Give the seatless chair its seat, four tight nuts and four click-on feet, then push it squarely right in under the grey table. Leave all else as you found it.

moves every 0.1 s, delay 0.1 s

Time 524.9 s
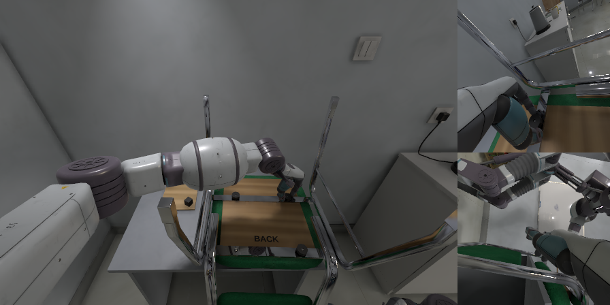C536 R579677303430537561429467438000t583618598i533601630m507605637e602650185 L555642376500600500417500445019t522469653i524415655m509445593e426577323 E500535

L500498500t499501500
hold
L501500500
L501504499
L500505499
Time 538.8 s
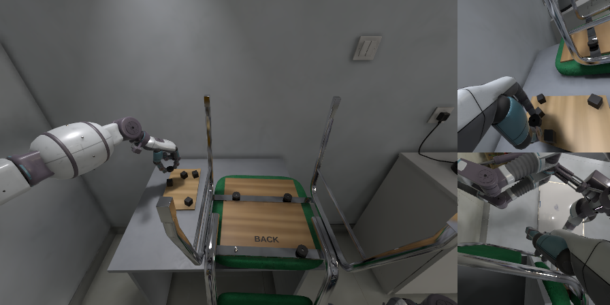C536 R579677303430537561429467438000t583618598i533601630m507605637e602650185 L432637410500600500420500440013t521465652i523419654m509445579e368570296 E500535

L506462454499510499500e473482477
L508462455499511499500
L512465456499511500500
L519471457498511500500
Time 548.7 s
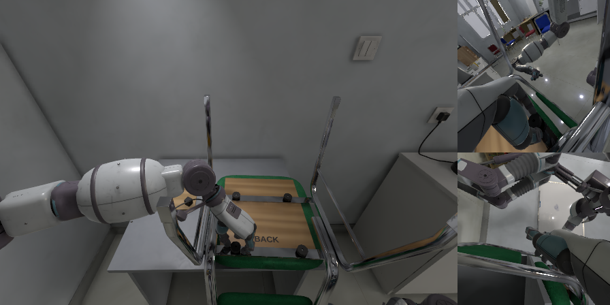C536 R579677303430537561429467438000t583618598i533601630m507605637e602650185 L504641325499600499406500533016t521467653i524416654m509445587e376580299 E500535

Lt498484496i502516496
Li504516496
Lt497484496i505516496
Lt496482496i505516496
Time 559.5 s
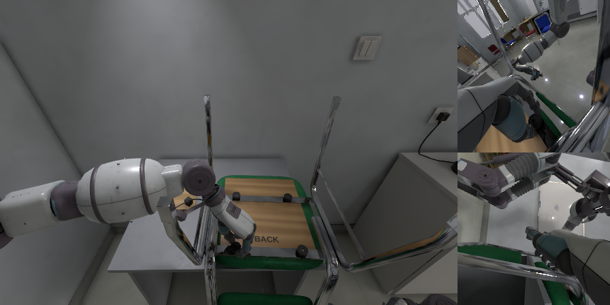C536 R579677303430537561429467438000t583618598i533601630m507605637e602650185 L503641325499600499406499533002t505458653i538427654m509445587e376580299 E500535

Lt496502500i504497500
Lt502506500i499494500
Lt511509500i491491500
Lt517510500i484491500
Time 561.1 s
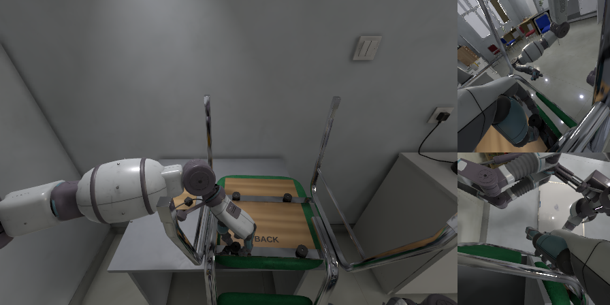C536 R579677303430537561429467438000t583618598i533601630m507605637e602650185 L504641325499600499406500533009t513463653i533421654m509445587e376580299 E500535

Lt503480497i499518495
Lt496497500i503503500
Lt496500500i504499500
Lt496502500i504497500
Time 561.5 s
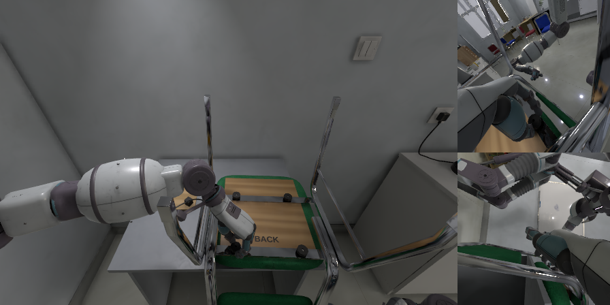C536 R579677303430537561429467438000t583618598i533601630m507605637e602650185 L503641325499600499406499533001t504457653i540427654m509445587e376580299 E500535

Lt500504500i501495500
Lt507508500i493492500
Lt515510500i486491500
Lt518508500i483493500
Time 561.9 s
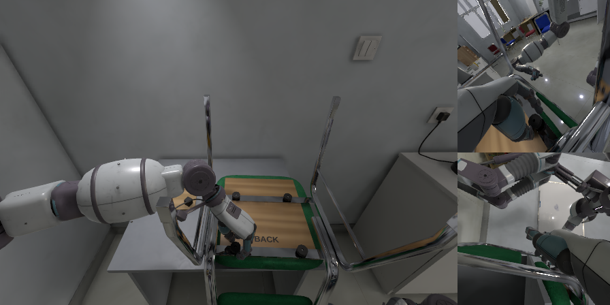C536 R579677303430537561429467438000t583618598i533601630m507605637e602650185 L504641325499600499406499533008t504462653i541421654m509445587e376580299 E500535

Lt513502500i488498500
Lt507493499i495507499
Lt503485497i500515497
Lt502482496i502517496
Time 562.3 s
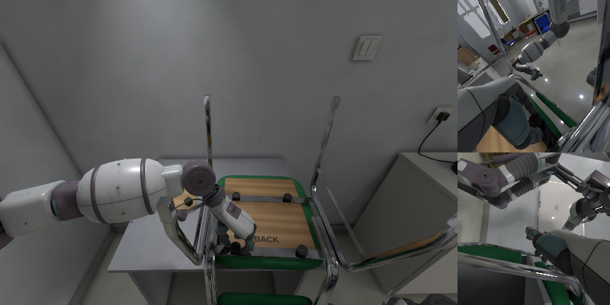C536 R579677303430537561429467438000t583618598i533601630m507605637e602650185 L504641325499600499406500533016t522467653i524417654m509445587e376580299 E500535

Lt498484496i503517496
L500500500t497484496
Lt496483496i504517495
Lt497482496i505517495
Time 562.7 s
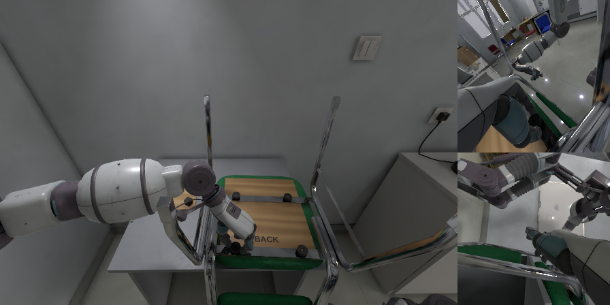C536 R579677303430537561429467438000t583618598i533601630m507605637e602650185 L504641325499600499406500533012t519465653i525420654m509445587e376580299 E500535

Lt498481496i505517495
Lt499480497i504518495
Lt500480497i502518495
Lt502480497i500518495
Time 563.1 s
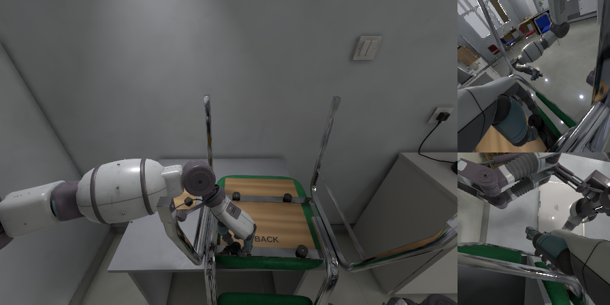C536 R579677303430537561429467438000t583618598i533601630m507605637e602650185 L504641325499600499406500533008t512462652i532422654m509445587e376580299 E500535

hold
Lt496500500i504500500
Lt495503500i505497500
Lt497504500i504496500
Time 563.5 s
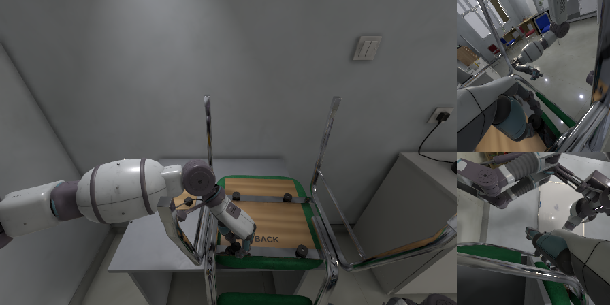C536 R579677303430537561429467438000t583618598i533601630m507605637e602650185 L503641325499600499406499533000t504457653i539427654m509445587e376580299 E500535

Lt503507500i497492500
Lt512510500i489490500
Lt518509500i484491500
Lt516505500i486496500
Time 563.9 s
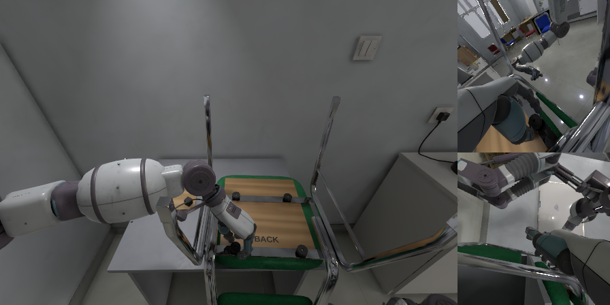C536 R579677303430537561429467438000t583618598i533601630m507605637e602650185 L504641325499600499406499533012t507464653i538419654m509445587e376580299 E500535

Lt509497499i492504499
Lt504487498i498513498
Lt502482497i501518497
Lt498484497i502516497
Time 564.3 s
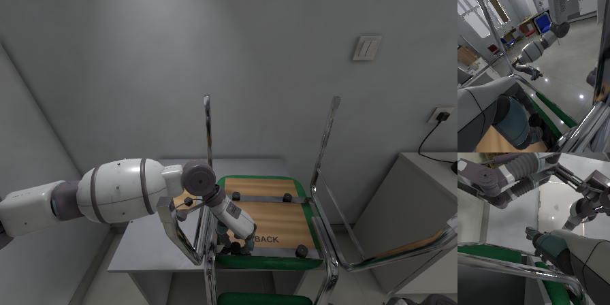C536 R579677303430537561429467438000t583618598i533601630m507605637e602650185 L504641325499600499406500533013t522465652i524419654m509445587e376580299 E500535

hold
Lt497484496i504516495
Lt497483496i506516495
Lt496482496i506517495
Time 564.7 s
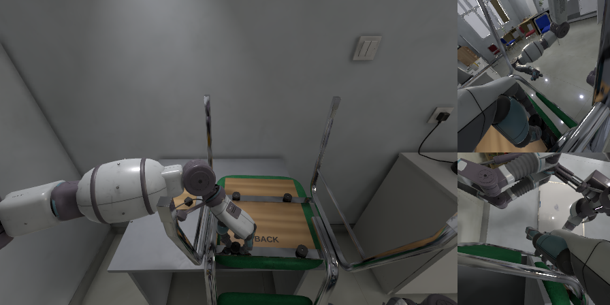C536 R579677303430537561429467438000t583618598i533601630m507605637e602650185 L504641325499600499406500533011t519464653i525420655m509445587e376580299 E500535

Lt497480496i505517495
Lt499480497i503518495
Lt501480497i501518495
Lt503480497i498517495
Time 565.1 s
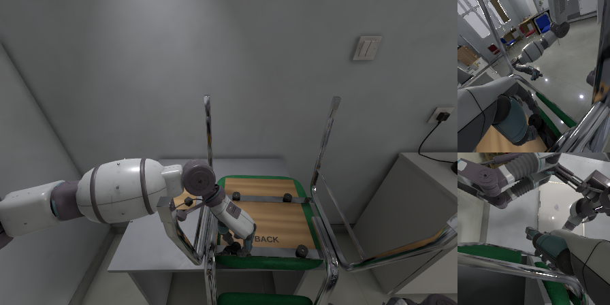C536 R579677303430537561429467438000t583618598i533601630m507605637e602650185 L504641325499600499406499533006t509460653i536424654m509445587e376580299 E500535

Lt496498500i503501500
Lt495501500i504498500
Lt496502500i504497500
Lt501505500i500494500
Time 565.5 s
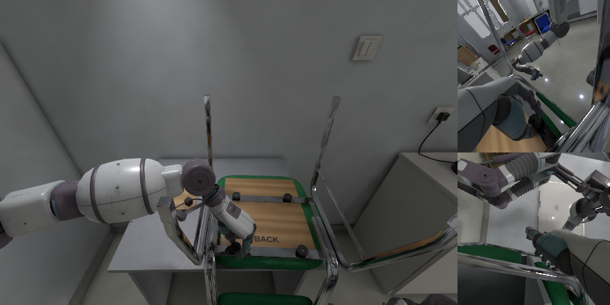C536 R579677303430537561429467438000t583618598i533601630m507605637e602650185 L504641325499600499406499533002t503458653i541426654m509445587e376580299 E500535

Lt509509500i492491500
Lt516510500i485491500
Lt517508500i483494500
Lt512501499i489501499
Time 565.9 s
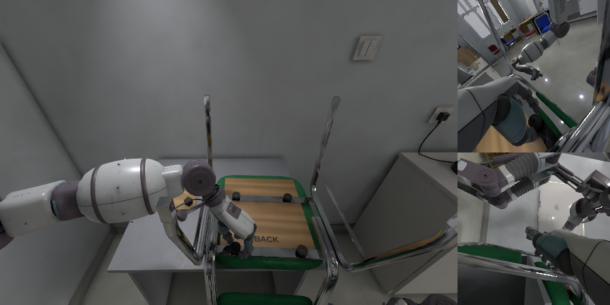C536 R579677303430537561429467438000t583618598i533601630m507605637e602650185 L504641325499600499406499533012t507464653i537418654m509445587e376580299 E500535

Lt506491498i496509498
Lt503483497i501516497
Lt498483497i502517497
Li503516496
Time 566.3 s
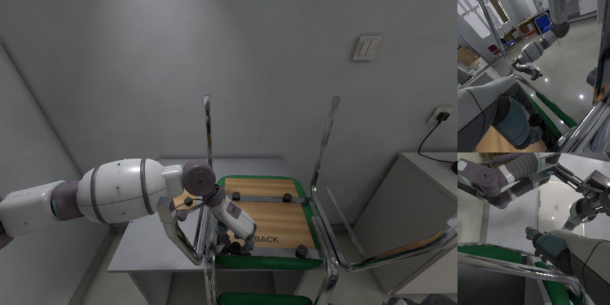C536 R579677303430537561429467438000t583618598i533601630m507605637e602650185 L504641325499600499406500533013t522465652i523419654m509445587e376580299 E500535

Lt497484496i504516495
Lt497483496i505517495
Lt496482496i505517495
Lt497480496i505518495
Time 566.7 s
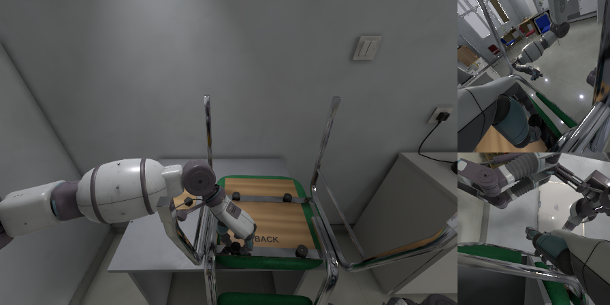C536 R579677303430537561429467438000t583618598i533601630m507605637e602650185 L504641325499600499406500533012t518465653i527420654m509445587e376580299 E500535

Lt498479497i504518495
Lt500479497i502519495
Lt502479497i499518495
Lt496496500i503503500
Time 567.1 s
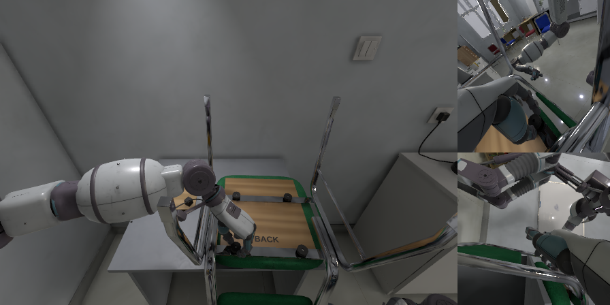C536 R579677303430537561429467438000t583618598i533601630m507605637e602650185 L504641325499600499406499533007t509461653i536423654m509445587e376580299 E500535

Lt496500500i504500500
Lt496502500i505498500
Lt499503500i502496500
Lt505507500i495492500
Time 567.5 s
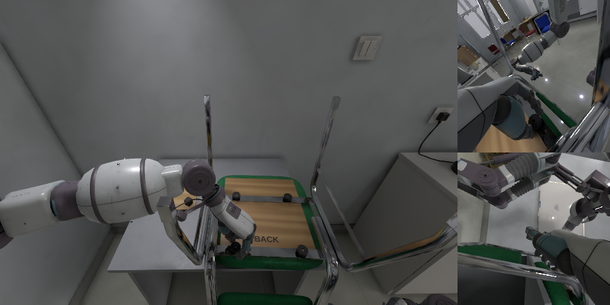C536 R579677303430537561429467438000t583618598i533601630m507605637e602650185 L504641325499600499406499533003t502459653i542426654m509445587e376580299 E500535

Lt514510500i487491500
Lt518509500i483492500
Lt514504500i487497500
Lt508495499i494506499
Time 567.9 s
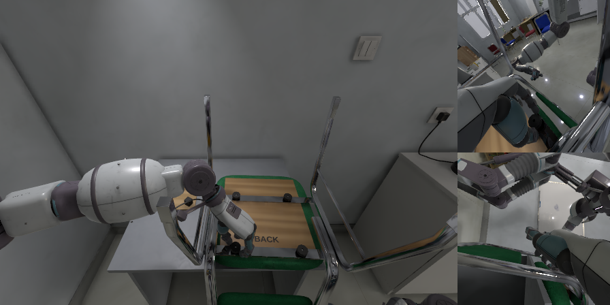C536 R579677303430537561429467438000t583618598i533601630m507605637e602650185 L504641325499600499406500533017t515468653i530416655m509445587e376580299 E500535

Lt504486497i499514497
Lt502482496i501518496
Lt498484496i502517496
Lt497484496i503516496
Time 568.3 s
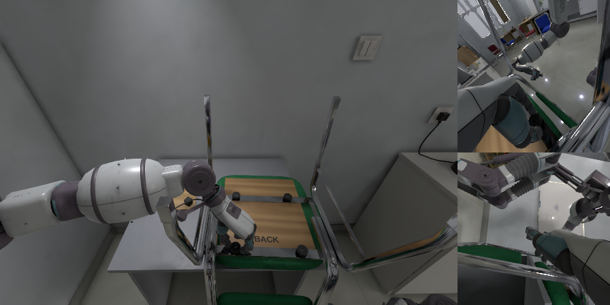C536 R579677303430537561429467438000t583618598i533601630m507605637e602650185 L504641325499600499406500533013t522465653i523419654m509445587e376580299 E500535

Lt497483496i505516495
Lt497482496i505517495
Lt497481496i505517495
Lt498480497i504518495
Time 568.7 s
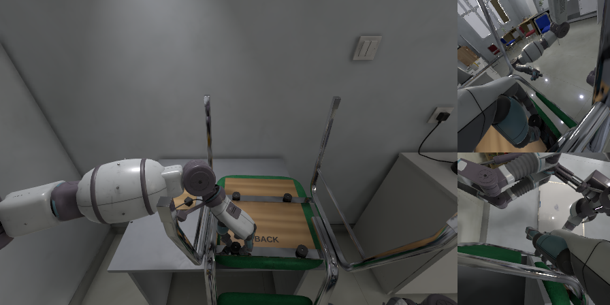C536 R579677303430537561429467438000t583618598i533601630m507605637e602650185 L504641325499600499406500533011t516464653i528420654m509445587e376580299 E500535

Lt500480497i503518495
Lt502480497i501518495
Lt504481497i499517495
Lt496499500i504501500
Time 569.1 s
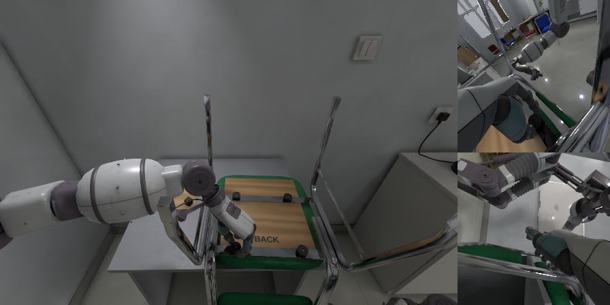C536 R579677303430537561429467438000t583618598i533601630m507605637e602650185 L503641325499600499406499533003t507458653i537426654m509445587e376580299 E500535

Lt495502500i505498500
Lt496503500i504496500
Lt502506500i499493500
Lt510510500i490491500
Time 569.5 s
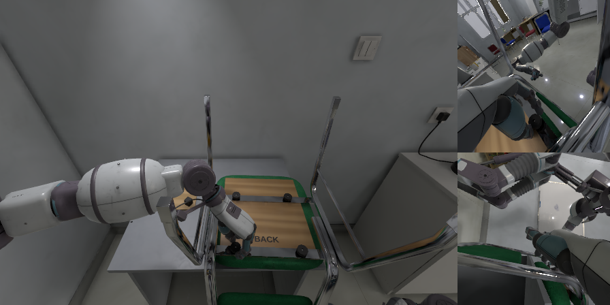C536 R579677303430537561429467438000t583618598i533601630m507605637e602650185 L504641325499600499406499533003t501458653i543425654m509445587e376580299 E500535

Lt517510500i484491500
Lt516507500i484494500
Lt511499499i491502499
Lt505489498i497511498
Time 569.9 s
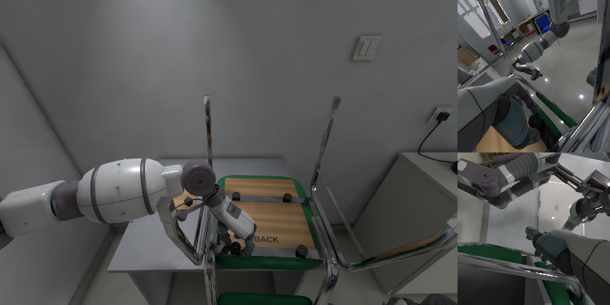C536 R579677303430537561429467438000t583618598i533601630m507605637e602650185 L504641325499600499406500533018t518469653i527415654m509445587e376580299 E500535

Lt503483497i501517497
Lt498484497i502516497
hold
L500501500t497484496i504516495
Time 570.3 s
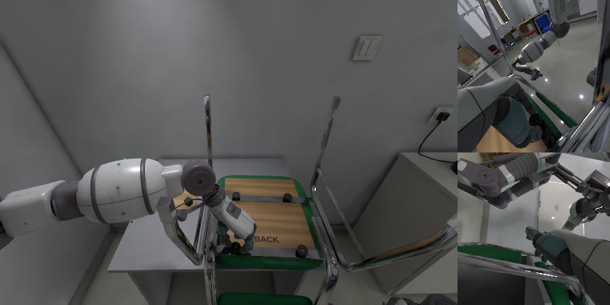C536 R579677303430537561429467438000t583618598i533601630m507605637e602650185 L504641325499600499406500533012t522464653i524420654m509445587e376580299 E500535

Lt497483496i505516495
Lt496482496i505517495
Lt497481496i504517495
Lt499480497i504518495
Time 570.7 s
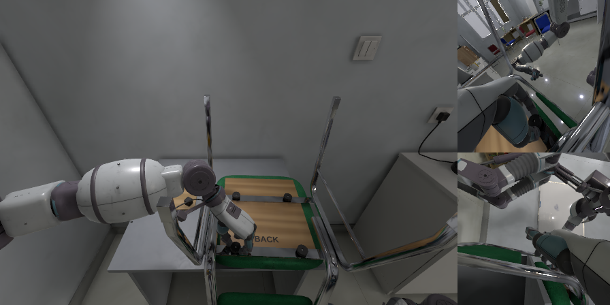C536 R579677303430537561429467438000t583618598i533601630m507605637e602650185 L504641325499600499406500533010t515463653i529421654m509445587e376580299 E500535

Lt500479497i502518495
Li500518495
Lt496497500i504502500
Lt495500500i504499500
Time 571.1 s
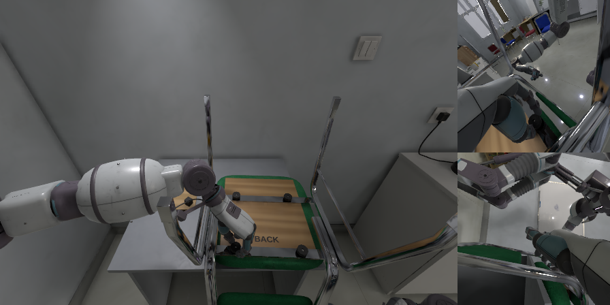C536 R579677303430537561429467438000t583618598i533601630m507605637e602650185 L503641325499600499406499533002t506458653i538426654m509445587e376580299 E500535

Lt496502500i504497500
Lt500504500i501495500
Lt507508500i493492500
Lt515510500i486490500
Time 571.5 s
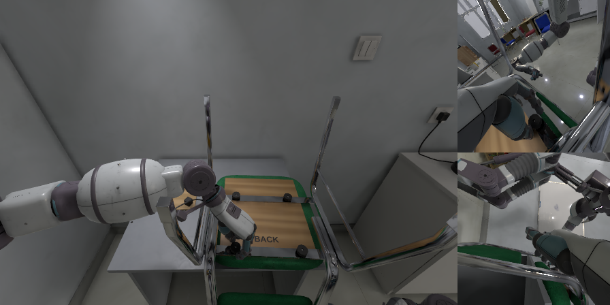C536 R579677303430537561429467438000t583618598i533601630m507605637e602650185 L504641325499600499406499533005t501460653i543424654m509445587e376580299 E500535

Lt518508500i483492500
Lt513502500i488498500
Lt507493499i495508499
Lt503485497i500516497
